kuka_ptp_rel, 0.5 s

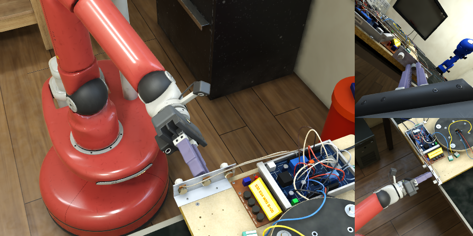R joints -22 -7 0 127 40 -37 88, 572 107 60, 100 -3 0, -1 -53 85, 13. Torso joints 135. Camera 933 -82 655, -62 25 -75, 40 92 -2

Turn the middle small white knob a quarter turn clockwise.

PTP_REL {A1 -4.21, A2 -0.10, A3 -4.17, A4 0.06, A5 -0.28, A6 0.09, A7 52.85}
GRIP(0.0)
